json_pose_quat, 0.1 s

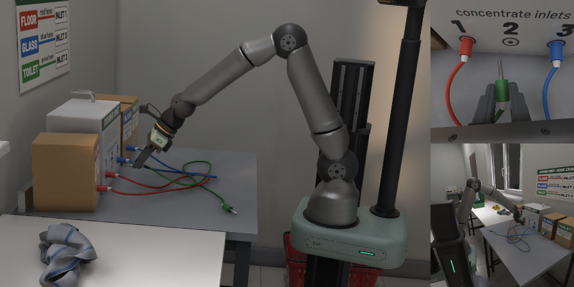R 144 -579 71, 22 -52 -82, -92 -39 0, 17. Base. Camera 1587 113 615, -91 -29 -28, -31 95 6
{"arm": {"position": [0.144, -0.579, 0.071], "rotation": [0.164, 0.796, -0.526, 0.250], "gripper": 0.017}, "base": [0.000, 0.000, 0.000]}

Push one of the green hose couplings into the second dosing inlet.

{"arm": {"position": [0.144, -0.598, 0.061], "rotation": [0.179, 0.763, -0.574, 0.239], "gripper": 0.000}}
